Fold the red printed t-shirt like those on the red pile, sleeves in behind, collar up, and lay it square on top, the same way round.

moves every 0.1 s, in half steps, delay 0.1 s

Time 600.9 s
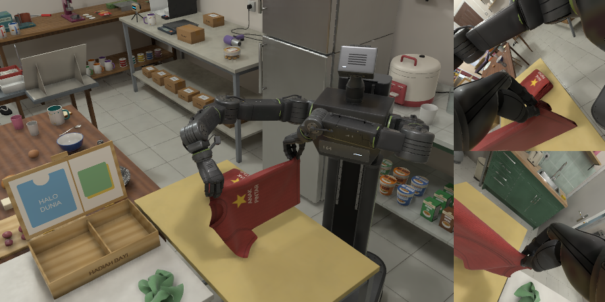C532 R479713532501600500552500415000t511531605i518542605m503543606r490534600l477540592e489683620 L548713583500600500567500425001t513471605i518457606m507457606r489461603l477460592e627672528

R504460500 L504462500
R504464500 L504464500
R504468500 L504470500
L504480500
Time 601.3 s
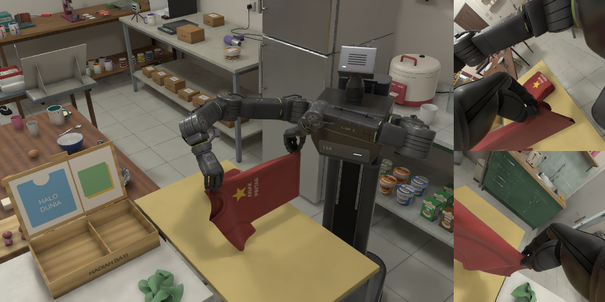C532 R480705532501600500552500415000t511531605i518542605m503543606r490534600l477540592e491679618 L549705583500600500567500425001t513471605i518457606m507457606r489461603l477460592e627669530

hold
hold
hold
hold
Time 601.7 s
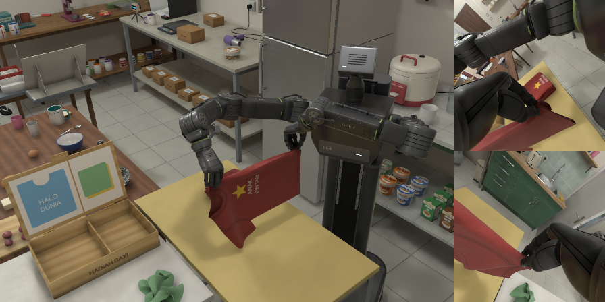C532 R480704532501600500552500415000t511531605i518542605m503543606r490534600l477540592e491678617 L549703583500600500566500425001t513471605i518457606m507457606r489461603l477460592e627669530

hold
hold
hold
hold
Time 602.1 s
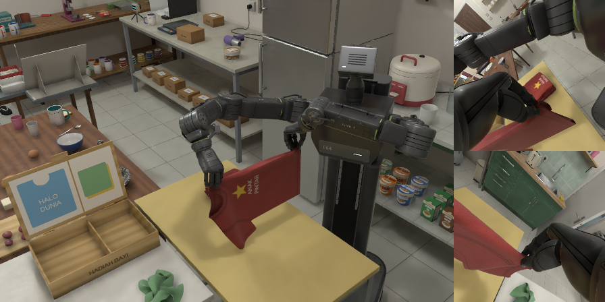C532 R480704532501600500552500415000t511531605i518542605m503543606r490534600l477540592e491678617 L549703583500600500567500425001t513471605i518457606m507457606r489461603l477460592e627669530

hold
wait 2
R506504499 L504506500
R507512496 L507514496
R510518493 L510520493
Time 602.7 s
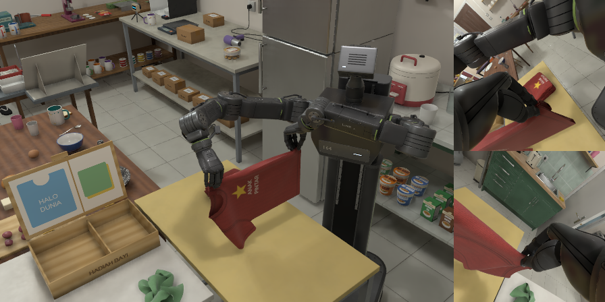C532 R480704532501600500552500415000t511531605i518542605m503543606r490534600l477540592e491678617 L549704583500600500566500425001t513471605i518457606m507457606r489461603l477460592e627669530

R510522490 L512522489
R514522488 L513522486
R517520484 L515520485
R519518481 L517520482
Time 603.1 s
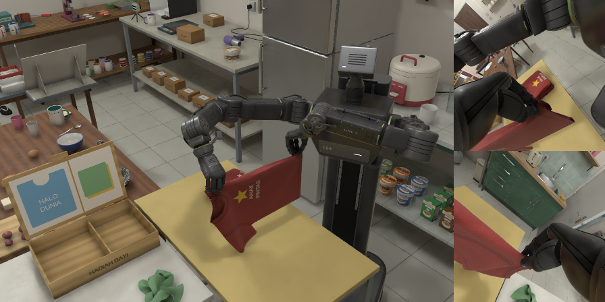C532 R482708529501600500552500415000t511531605i518542605m503543606r490534600l477540592e491680616 L550708580500600500566500425001t513471605i518457606m507457606r489461603l477460592e630672527

R520518478 L520518478e523512488
R523518474 L524518473e527512488
R526516472 L526516472
R527514470 L527516470
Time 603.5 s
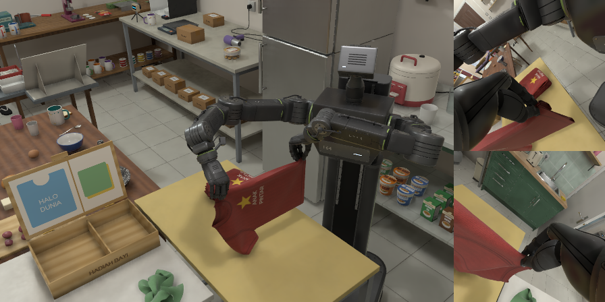C532 R485712525501600500552500415000t511531605i518542605m503543606r490534600l477540592e492681613 L554712576500600500567500425001t513471605i518457606m507457606r489461603l477460592e634674525

R527516470 L527516470
R525518471 L527518470
R525518471 L525520471
R524518473 L523520472
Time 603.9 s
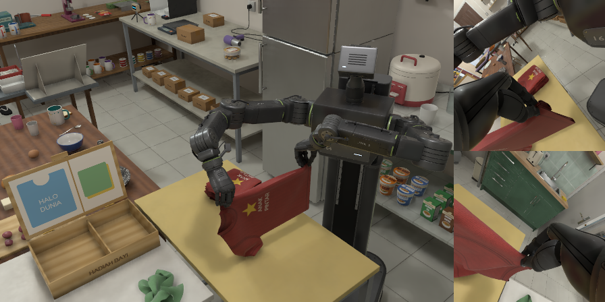C532 R488714520501600500552500415000t511531605i518542605m503543606r490534600l477540592e493682610 L557714571500600500567500425001t513471605i518457606m507457606r489461603l477460592e638677524

R524520473 L523520474
R523520476 L523520474
R522520477e514504472 L522520477
R522518477 L522520477
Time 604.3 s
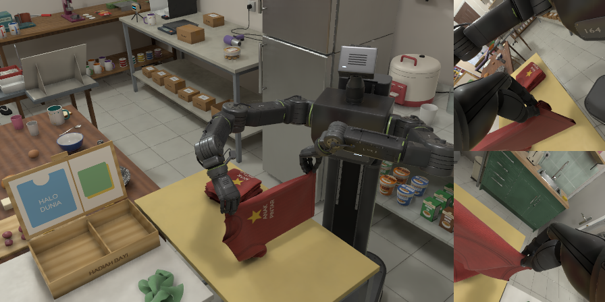C532 R492718516501600500552500415000t511531605i518542605m503543606r490534600l477540592e495684606 L561718566500600500567500425001t513471605i518457606m507457606r489461603l477460592e643680522

R520518478 L521520480
R519518481 L519518481e522512495
R516518483 L517518482e519510497
R515516485 L514516484
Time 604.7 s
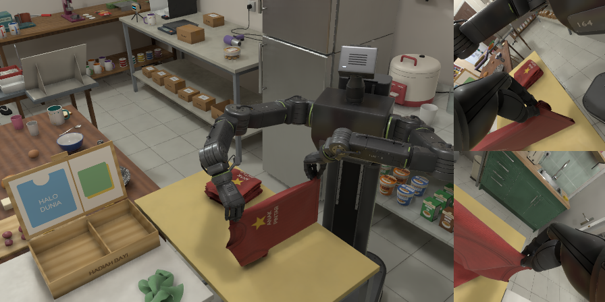C532 R495722511501600500552500415000t511531605i518542605m503543606r490534600l477540592e498685602 L564722562500600500566500425001t513471605i518457606m507457606r489461603l477460592e648683521

R513512486 L513514486
R510508493
hold
L503500501
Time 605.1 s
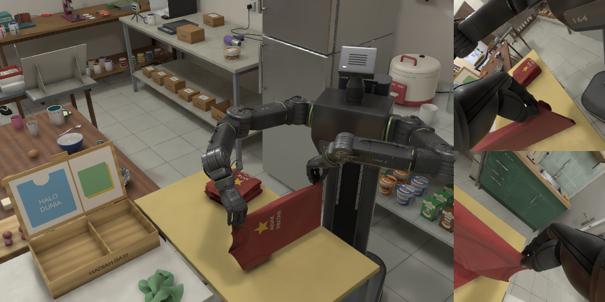C532 R496724509501600500552500415000t511531605i518542605m503543606r490534600l477540592e499686600 L565724560500600500566500425001t513471605i518457606m507457606r489461603l477460592e650684520

hold
hold
hold
hold
hold
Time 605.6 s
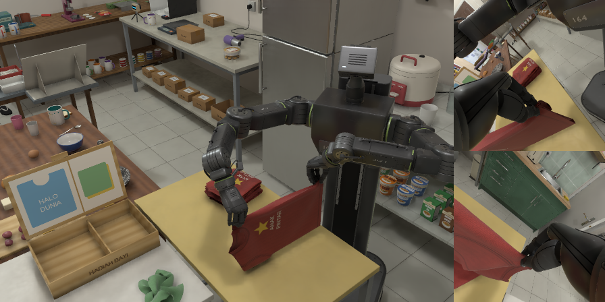C532 R497724509501600500552500415000t511531605i518542605m503543606r490534600l477540592e499686600 L565724560500600500566500425001t513471605i518457606m507457606r489461603l477460592e650684520

hold
hold
hold
hold
hold
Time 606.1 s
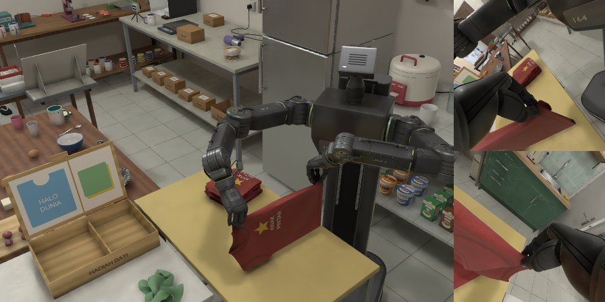C532 R497724509501600500552500415000t511531605i518542605m503543606r490534600l477540592e499686600 L565724560500600500566500425001t513471605i518457606m507457606r489461603l477460592e650684520

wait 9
R505504497 L505506497
R510510493 L510512493
R512516489 L512516489
R514518488 L513518486
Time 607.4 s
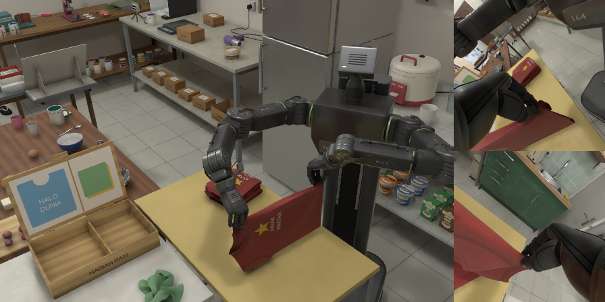C532 R497725508501600500552500415000t511531605i518542605m503543606r490534600l477540592e499687599 L566725559500600500567500425001t513471605i518457606m507457606r489461603l477460592e650685520

R515518485 L517520484
R517520482 L517522482
R520520478 L519522481
R520522478 L520522478
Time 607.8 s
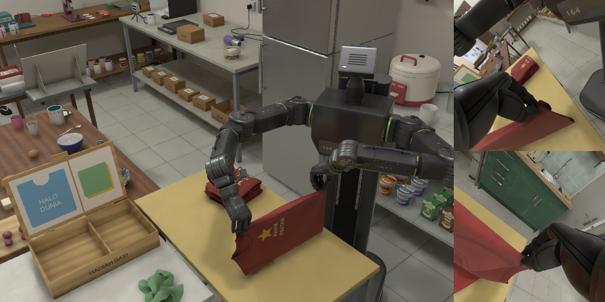C532 R499729505501600500552500415000t511531605i518542605m503543606r490534600l477540592e501689597 L568729556500600500567500425001t513471605i518457606m507457606r489461603l477460592e653688520

R522522477 L521522475
R522522477 L521524475
R522524477 L521524475
R520524478 L520526478e521514500
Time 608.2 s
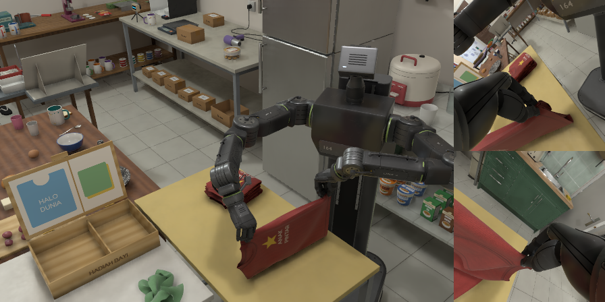C532 R503733501501600500552500415000t511531605i518542605m503543606r490534600l477540592e505691592 L572733552500600500566500425001t513471605i518457606m507457606r489461603l477460592e657691519

R518526479 L520526478e519510501
R519526481 L518526479
R517526482 L516526480
R517526484 L516526483
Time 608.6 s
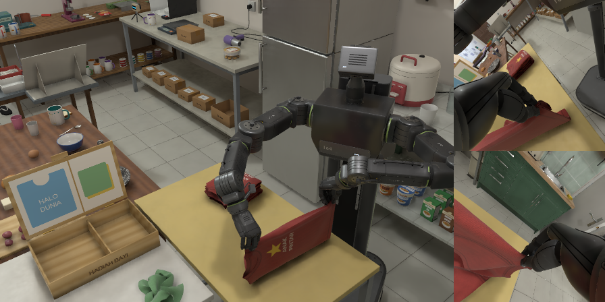C532 R506737497501600500552500415000t511531605i518542605m503543606r490534600l477540592e509694588 L575737548500600500567500425001t513471605i518457606m507457606r489461603l477460592e661693519

R515524485 L515524485
R514522488 L515522485
R513520491 L513520486
R511518492 L510518490
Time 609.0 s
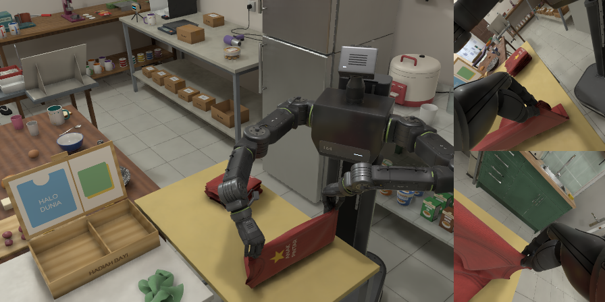C532 R508742493501600500552500415000t511531605i518542605m503543606r490534600l477540592e514697584 L577742544500600500566500425001t513471605i518457606m507457606r489461603l477460592e664696520

R507512496 L506512494
hold
hold
hold
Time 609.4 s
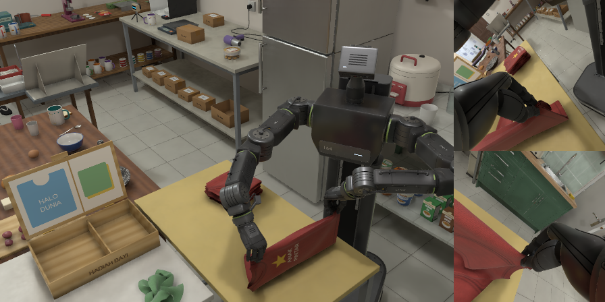C532 R509744492500600500552500415000t511531605i518542605m503543606r490534600l477540592e517699581 L578744543500600500566500425001t513471605i518457606m507457606r489461603l477460592e665697520

hold
R503498505
R502498508
L500500504
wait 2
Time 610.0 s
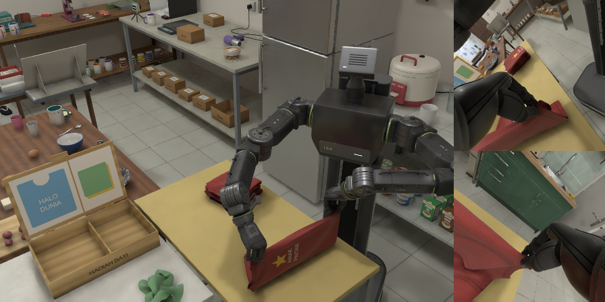C532 R509744492500600500552500415000t511531605i518542605m503543606r490534600l477540592e516699582 L578744543500600500567500425001t513471605i518457606m507457606r489461603l477460592e665697520

hold
hold
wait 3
R498502510 L497502506498500501500
R496506514497500499500 L494506510
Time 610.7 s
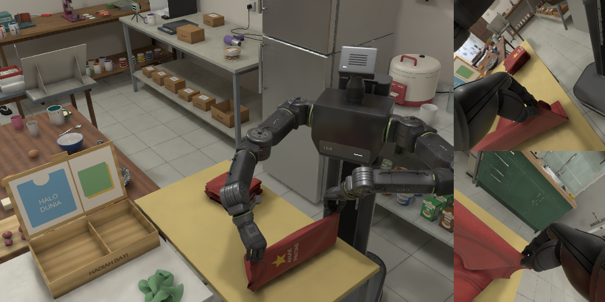C532 R509744492500600500552500415000t511531605i518542605m503543606r490534600l477540592e516699582 L578744543500600500566500425001t513471605i518457606m507457606r489461603l477460592e665697520

R492510518 L491510514497500499500
R491512521496500497500 L489512517
R491512521 L488514520496500497500
R491514521496500497500e476502519 L490514519496500497500e483502498
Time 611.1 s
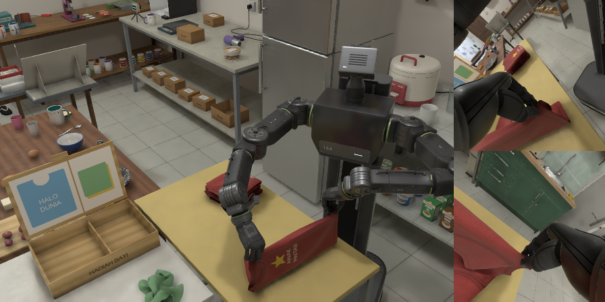C532 R508746494501600499552499415000t511531605i518542605m503543606r490534600l477540592e512699585 L577746545501600499566499425001t513471605i518457606m507457606r489461603l477460592e663697519

R489514522496500497500 L490514519496500497500e480498497
R489516522496500497500 L490516519496500497500
R489516522495500496500 L488518520496500497500
R487518523495500496500 L486518521494500497500
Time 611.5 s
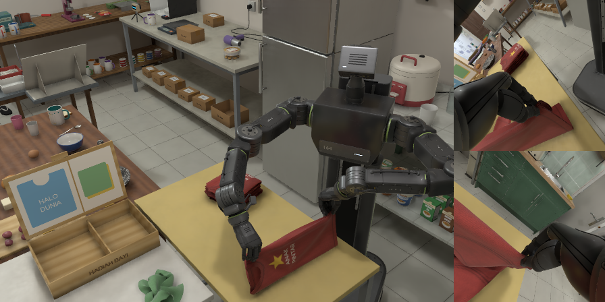C532 R506748497502600497552496415000t511531605i518542605m503543606r490534600l477540592e507699589 L575748548502600497566496425001t513471605i518457606m507457606r489461603l477460592e660697519

R487518523495500496500 L486518521494500497500
R487518523494500497500 L486520521494500497500
R487520523494500497500 L487522523494500497500
R485522524494500497500 L487522523494500497500
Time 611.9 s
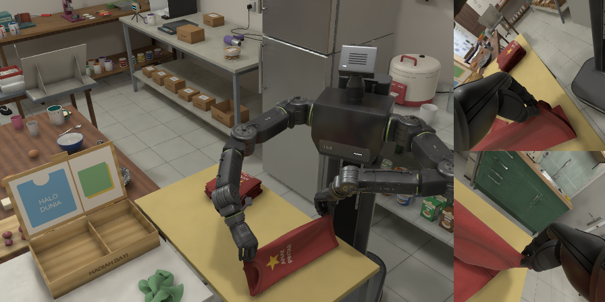C532 R504752500504600494552493415000t511531605i518542605m503543606r490534600l477540592e502701594 L572752551504600494566493426001t513471605i518457606m507457606r489461603l477460592e656697519

R487524523494500494500 L487524523493500495500
R485524524493500495500 L487524523493500495500
R487526523493500495500 L487526523493500495500
R487526523493500495500 L486526521493500495500e462496502
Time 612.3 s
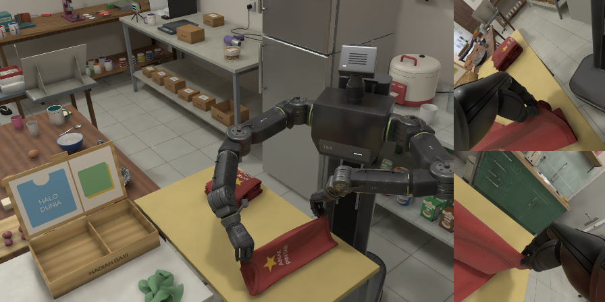C532 R501756503507599490552488415000t511531605i518542605m503543606r490534600l477540592e499704598 L570756554507599490566488426001t513471605i518457606m507457606r489461603l477460592e650697519

R487526523492500493500 L486526521493500495500
R487526523492500493500 L487526523493500495500
R485526524492500493500 L487526523490500494500
R485526524492500493500 L485526524490500494500
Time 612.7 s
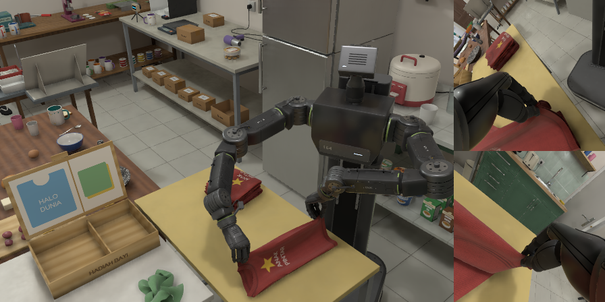C532 R499761507511598486551482416000t511531605i518542605m503543606r490534600l477540592e496709603 L567761557511598486565482426001t513471605i518457606m507457606r489461603l477460592e643697519

R485526524490500494500 L485526524490500494500
R485526524490500494500 L485526524493500495500
R485524524490500494500 L487526523493500495500
R487524523492500493500 L487524523492500493500
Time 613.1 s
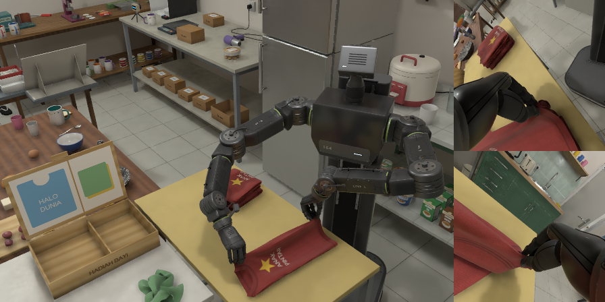C532 R496765510514597480550476417000t511531605i518542606m503543606r490534600l477540592e493713607 L565765561514597481565476428001t513471605i518457606m507457606r489461603l477460592e636697520

R487524523492500493500 L487524523490500494500
R487522523493500495500 L487522523490500494500
R487522523493500495500 L487522523491500496500
R487520523493500495500 L487520523493500495500
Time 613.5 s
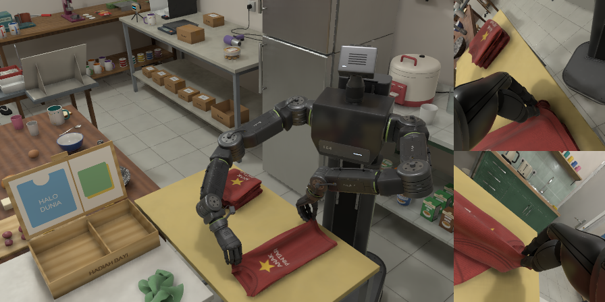C532 R493770514518595476549470418000t511531605i518542606m503543606r490534600l477540592e492718611 L562770564518595476564470429001t513471605i518457606m507457606r489461603l477460592e628698522

R487518523493500495500 L487520523493500495500
R487518523493500495500 L487518523494500497500e461500516
R489516522493500495500 L489516522494500497500
R488514520494500497500 L488514520494500497500
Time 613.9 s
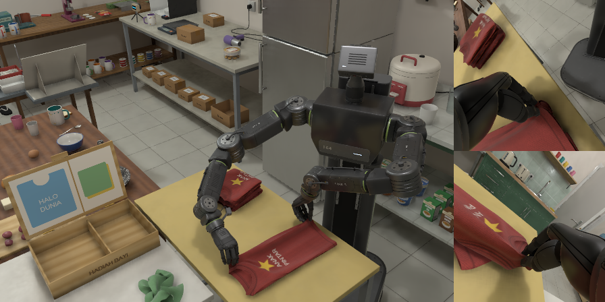C532 R491773517521594472548465420000t511531605i518542606m503543606r490534600l477540592e492722615 L560773568521594472562465430001t513471605i518457606m507457606r489461603l477460592e622699524

R490514519494500497500 L488514520494500497500
R490512519 L490514519
R490512519495500496500 L490512519496500497500
R490510519 L492510518496500497500
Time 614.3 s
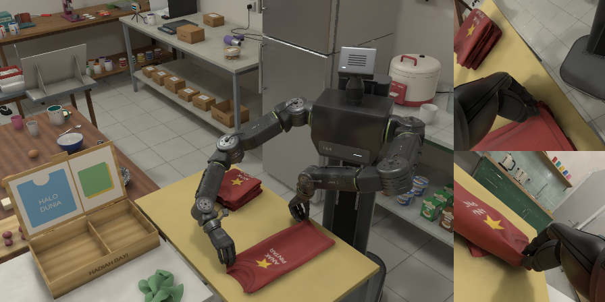C532 R488776521523592468547461421000t511531605i518542606m503543606r490534600l477540592e491726618 L557776571523592468562461432001t513471605i518457606m507457606r489461603l477460592e615700528

R491510516496500497500 L492510518496500497500
R492508515496500497500 L492508515496500497500
R495504512 L494506510
L498502505
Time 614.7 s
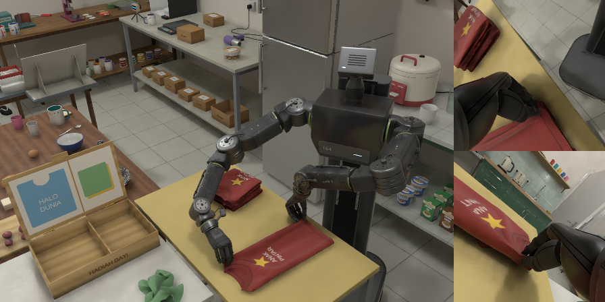C532 R487778523525591466547458422000t511531605i518542606m503543606r490534600l477540592e491727620 L555778574525591467561458432001t513471605i518457606m507457606r489461603l477460592e612700530

hold
hold
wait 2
R504498498
L504500500
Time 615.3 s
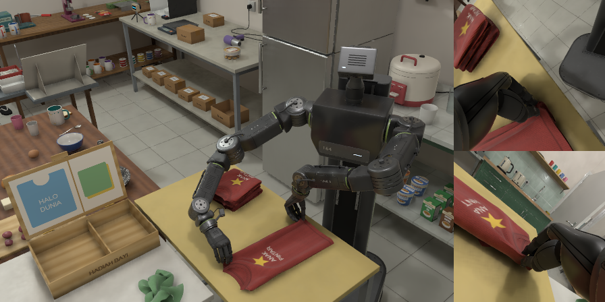C532 R486778524525591466546458422000t511531605i518542606m503543606r490534600l477540592e491727620 L555778574525591466561458433001t513471605i518457606m507457606r489461603l477460592e611701530

hold
hold
hold
hold
R503498501
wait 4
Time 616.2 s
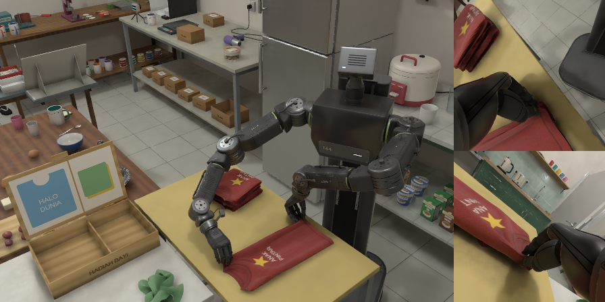C532 R486778523525591466546458422000t511531605i518542606m503543606r490534600l477540592e491727620 L555778574525591466561458433001t513471605i518457606m507457606r489461603l477460592e611701530

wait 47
R502500504t506537479i498479489m502489493l500501500 L502500504t504462479i498520489r500500499
R500500504t504525488i499490495m501497496r499508502l499504500 Lt502474488i499510495m497504497r500493501l498493501
Rt502500498i500510501m501511500r498518503l498518501 L502500504t500497498i500492500m497490500r499485501l497482502
Rt502485499i500518500m502519500r498526503l498523501 Lt499512500i500483501m498484500r499478500l499477500
Rt501481500i499518500m501514500r500518501l501520499 Lt500517500i499481499m498486499r500484500l501484499
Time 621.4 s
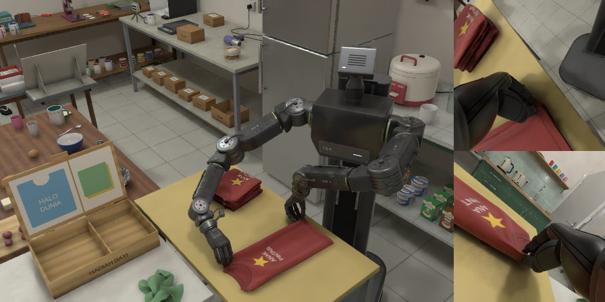C532 R486779524525591466546458422009t513530604i518551606m503553606r489551603l475555593e491728620 L555778575525591466561458433009t513471604i518450606m504448606r488447603l474445594e611701530

Ri500515499m501512500r501509499 Lt500516500i499485498m499487499r502493499
Rt500493500i500506499m501505499r501506499 Lt500507500i500494499m499493500r501495499l502496499
Rt500499500m500502500 Lt500501500
hold
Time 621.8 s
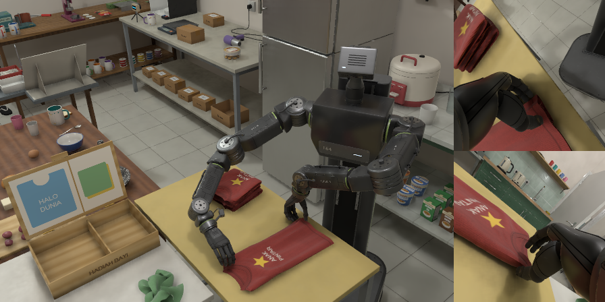C532 R486779524525591466546458422036t512515604i518564605m504563605r489561602l477565592e491728620 L555779575525591466561458433037t513486604i517436605m503437605r489438602l477436592e611701530

Lr500499500l500499500
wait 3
R504488503 L501490502
R503476505 L499478503
R502468508 L498468501
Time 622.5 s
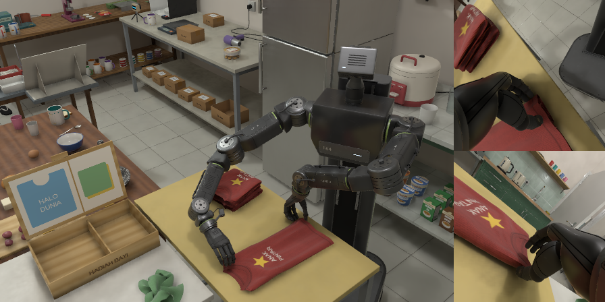C532 R486778524525591466546458422035t513515604i518564605m503563605r489564602l477565591e491727620 L555778575525591466561458433036t513485604i518436605m503436605r489436602l477435592e611701530

R502464508 L497464499
R505460509 L496462497
R507458510 L494462494
R511460512502508499500 L493460488502492504500
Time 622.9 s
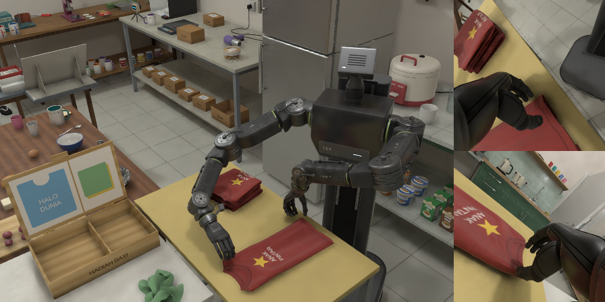C532 R486772525525591466546458422035t512515604i518564605m503563605r489564602l477565591e489725623 L554772575525591466561458433036t513485604i518436605m503436605r489436602l477435592e611698530

R514460513505516497500 L492460481504484507500
R517460516507522496500 L492462477505476509500
R520462516507524496500 L490464473505474509500e526484486
R516474514505518497500 L493474479504480507500e519488490
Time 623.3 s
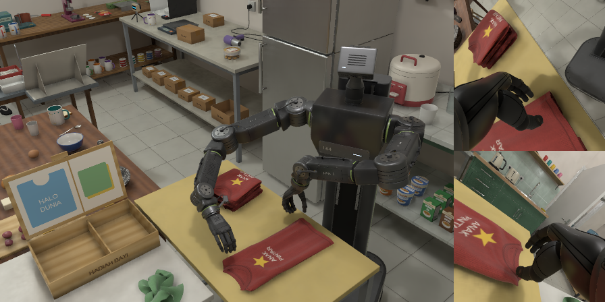C532 R488766527523591466538460417035t512515604i518564605m503563605r489564602l477565591e486721629 L552765571525592471568462438036t513485604i518436605m503436605r489436602l477435592e614695529

R511484508 Le511492494
L501496497501496502500
hold
hold
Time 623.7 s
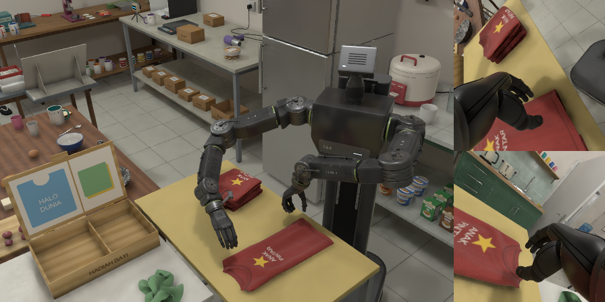C532 R489763528522592467533461414035t512515604i518564605m503563605r489564602l477565591e485717633 L551763569525593474573464442036t513485604i518436605m503436605r489436602l477435592e616693527

hold
R513488507504510498500t500494500i500505500m500506500r500506500l500504500 L499488485502488504500t500506500i500495500m500495500r500494500l500494500
R521478514508520498500t500491500i500508500m500509500r500509500l500509500 L493478470506478506500t500509500i500492500m500492500r500491500l500493500
R531472520510528497500 L488472456507470510500
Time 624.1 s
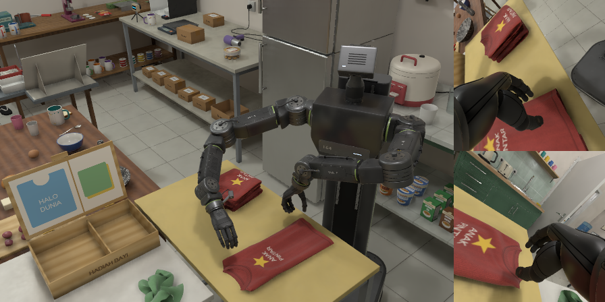C532 R490762529521592468528462412044t512511604i518568605m503568606r489569602l477570592e484715635 L550762567525594476577466446045t513489605i518432605m503432605r489431602l477430592e618693527

R537472523512532496500 L486472448508466511500i500496500
R541474526511534494500 L485476442507466512500l500498500
R544478527511534494500e494432514 L483480439507464512500l500498500e532498487
R546482527510534493500e498440513 L484484436507464512500e528500489
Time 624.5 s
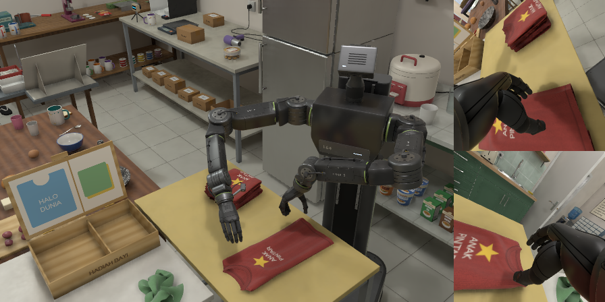C532 R495758533517594470512467406052t512507604i518571605m503572605r489572602l477574591e483706638 L548758560523596484587472459053t513493604i518428605m503428605r489427602l477427592e622693525

R548486526511534492500e499464512 L483488434509464513500e528502489
R550490525510534493500e498494510 L484492432509464513500
R549494524511536494500 L484496432508464514500
R548496522511536494500 L485498433507462512500
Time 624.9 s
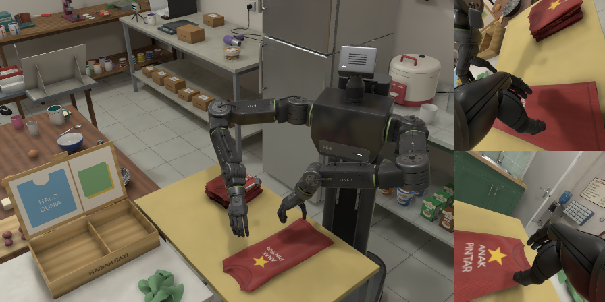C532 R504757538515595473489475404052t512507604i518571605m503572605r489572602l477574591e482700642 L544756547517598495596482480053t513494604i518428605m503428605r489427602l477426592e628693522

R545498521511536494500 L486502435507464512500
R543502520511534494500 L487504437507464512500
R540506519509534495500 L488508440507464512500
R537508519510532497500 L490510444507466512500
